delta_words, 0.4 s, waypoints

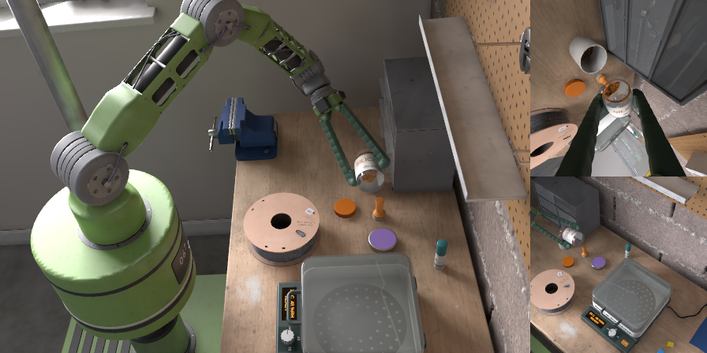R 131 1156 1102, 43 55 -71, 81 -59 3, 71. Camera 1290, -9 72 69, 99 12 0

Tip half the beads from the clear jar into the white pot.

R right 2 up 11 near 16 tipaway 16 cw 2 tipright 2 close 3
